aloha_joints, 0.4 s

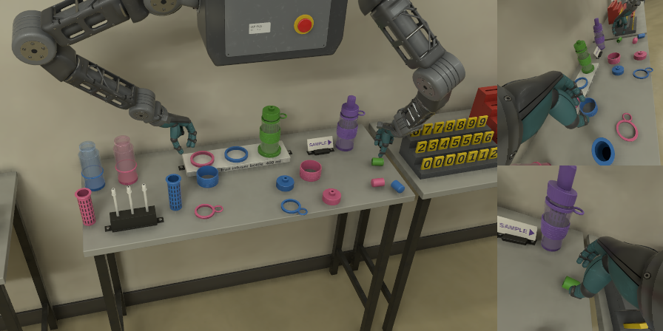R joints -44 32 5 80 -71 6 123, 190 -488 75, 7 16 -99, 95 -32 1, 52, tips 15 13 124, 23 80 125, 6 80 125, -10 40 66. L joints 17 74 -92 120 -17 -12 66, 169 204 205, -16 -15 -98, -66 75 0, 30, tips 15 -24 124, 24 -69 125, 6 -70 125, -10 -40 66. Torso joints 738. Base. Camera -1210 346 1213, 76 -19 -62, -23 -97 1
[0.295, 1.295, -1.598, 2.099, -0.292, -0.206, 1.159, 0.31, 0.015, -0.024, 0.124, 0.024, -0.069, 0.125, 0.006, -0.070, 0.125, -0.010, -0.040, 0.066, -0.765, 0.562, 0.089, 1.390, -1.241, 0.105, 2.139, 0.54, 0.015, 0.013, 0.124, 0.023, 0.080, 0.125, 0.006, 0.080, 0.125, -0.010, 0.040, 0.066, 0.738, 0.000, 0.000, 0.000]

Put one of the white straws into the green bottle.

[0.145, 1.436, -1.517, 2.123, -0.574, -0.096, 1.109, 0.32, 0.015, -0.025, 0.124, 0.024, -0.069, 0.126, 0.006, -0.070, 0.125, -0.010, -0.040, 0.066, -0.727, 0.503, 0.145, 1.334, -1.247, 0.181, 2.052, 0.55, 0.015, 0.013, 0.124, 0.023, 0.081, 0.125, 0.006, 0.081, 0.125, -0.010, 0.040, 0.066, 0.738, 0.000, 0.000, 0.000]
